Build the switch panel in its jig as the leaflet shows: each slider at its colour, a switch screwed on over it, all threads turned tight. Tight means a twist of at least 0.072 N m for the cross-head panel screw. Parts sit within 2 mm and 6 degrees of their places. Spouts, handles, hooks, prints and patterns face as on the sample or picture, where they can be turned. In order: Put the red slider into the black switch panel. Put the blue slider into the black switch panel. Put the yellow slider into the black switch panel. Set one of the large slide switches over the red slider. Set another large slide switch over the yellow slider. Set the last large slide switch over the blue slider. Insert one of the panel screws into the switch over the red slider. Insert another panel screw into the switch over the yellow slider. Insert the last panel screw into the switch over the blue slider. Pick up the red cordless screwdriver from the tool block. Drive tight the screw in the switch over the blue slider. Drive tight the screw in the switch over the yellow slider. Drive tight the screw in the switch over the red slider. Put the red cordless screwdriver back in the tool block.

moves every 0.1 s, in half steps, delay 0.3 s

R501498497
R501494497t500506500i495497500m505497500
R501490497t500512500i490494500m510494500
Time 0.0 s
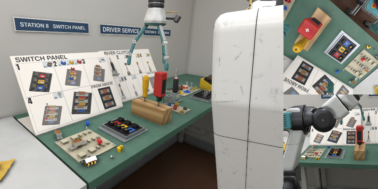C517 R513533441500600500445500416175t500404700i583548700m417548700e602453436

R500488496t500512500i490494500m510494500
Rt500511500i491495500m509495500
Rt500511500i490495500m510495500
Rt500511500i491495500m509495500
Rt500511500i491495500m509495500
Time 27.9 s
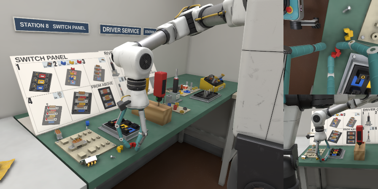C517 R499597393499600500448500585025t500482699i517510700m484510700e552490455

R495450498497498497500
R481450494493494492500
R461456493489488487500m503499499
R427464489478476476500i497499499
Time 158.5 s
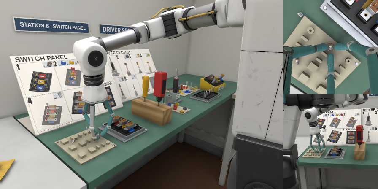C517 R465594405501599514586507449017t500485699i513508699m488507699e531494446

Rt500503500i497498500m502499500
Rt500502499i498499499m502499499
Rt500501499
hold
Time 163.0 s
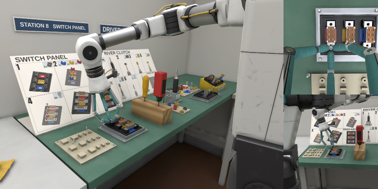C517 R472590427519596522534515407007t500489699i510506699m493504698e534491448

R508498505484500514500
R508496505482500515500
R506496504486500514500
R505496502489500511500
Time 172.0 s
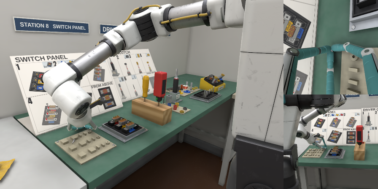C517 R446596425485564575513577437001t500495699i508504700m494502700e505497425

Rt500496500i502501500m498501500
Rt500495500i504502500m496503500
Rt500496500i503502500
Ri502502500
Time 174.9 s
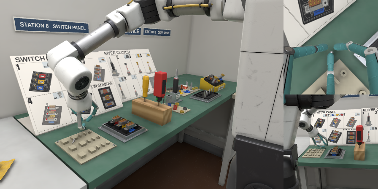C517 R446592426488579560591533475014t500487699i512507700m488506700e509481430

R501496502492432456500e515480511
R501494502490430457500
R500494500491430459500
R501498502492428460500
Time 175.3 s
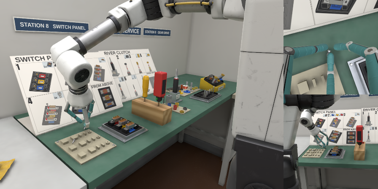C517 R446592426489584553599506512014t500487699i512507700m488506700e511478432

R499498503490428463500
R499498503491428465500
R499496503489426466500
R501496502490426467500
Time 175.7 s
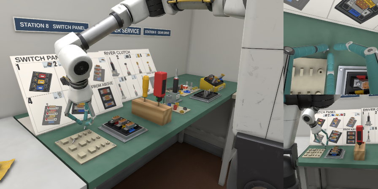C517 R446592426491589544585484550014t500487699i512507700m488506700e514475434

R501496502489424470500
R501498502488424473500
R501498502488422474500
R501498502488422474500
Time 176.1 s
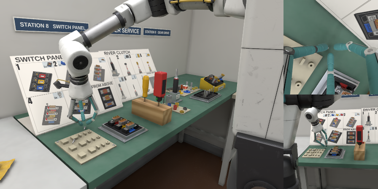C517 R446592426493593535552473581014t500487699i512507700m488506700e517475437

R501496502489422476500
R499496503488422479500
R499498503487422481500
R499498503487422483500
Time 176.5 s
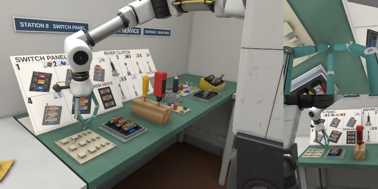C517 R446592426494596526507475596014t500487699i512507700m488506700e520476439

R501498502486420484500
R501498502486420486500
R501498502485420489500e514516510
R501498502486422490500
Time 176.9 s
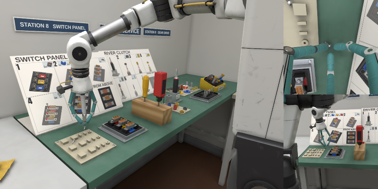C517 R446592427496599516461483590014t500487699i512507700m488506700e523479442

R501498502486428492500
R501498502488438496500
R500502500490456497500
R499506498496472500500
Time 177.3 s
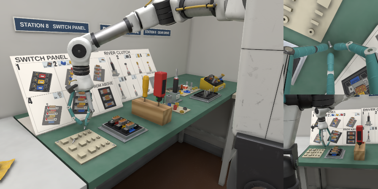C517 R446593427498600507423495564014t500487699i512507700m488506700e525482443

hold
R499502496500494500500
R499498498
hold
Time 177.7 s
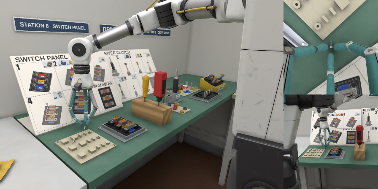C517 R446593427500600500408500539014t500487699i512507700m488506700e527485444

R501498497
hold
R501502497
R499508498
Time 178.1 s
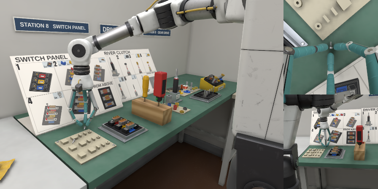C517 R446594427500600500407500537014t500487699i512507700m488506700e526485444

R499516498
R499520498
R501516497
hold
R501502497
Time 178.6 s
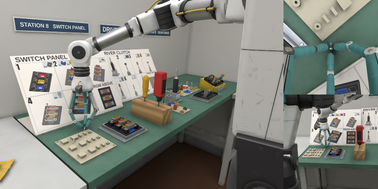C517 R446596427500600500407500537014t500487699i512507700m488506700e526486444

Rm500501500
hold
hold
Rt500505500i495497500m505498500
hold
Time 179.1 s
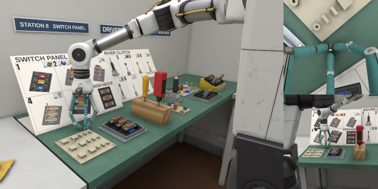C517 R446597427500600500407500537014t500487699i512507700m488506700e526487444

Rt500505500m505498500
Rt500505500i495498500m504497500
Rt500501500i499500500m501500500
Rt500501499i498499499m503498499
R503502497
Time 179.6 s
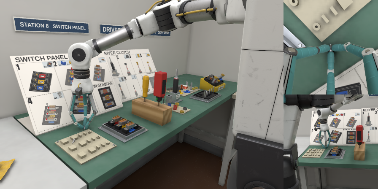C517 R446597427500600500407500537005t500492700i508504700m492505700e526487444

hold
hold
Ri498499499
hold
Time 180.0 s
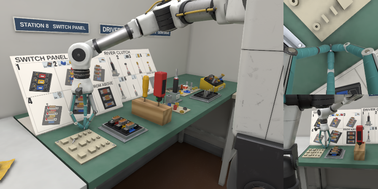C517 R446597427500600500407500537004t500492699i508504700m493504700e526487444

hold
R503494497
R503484497
R501468497
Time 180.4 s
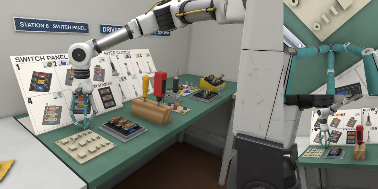C517 R446597427500600500407499537004t500492699i508504699m493504700e526487444

R500456496
R500452494504504499500
R501454491507508495500
R504464483517518489500
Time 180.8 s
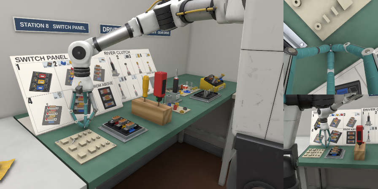C517 R446595427500600500407500537004t500492699i507504699m493504700e526486444

R505478474528528483500
R508488465539538479500
R509494462547542478500
R511494460554544480500
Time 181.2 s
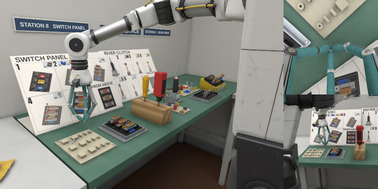C517 R447588426503600506410501543004t500492699i507504699m493504700e525481443

R512496459558544483500e403492402
R511496460559544487500e412512401
R511496462560542490500e418536400
R511498462559540493500
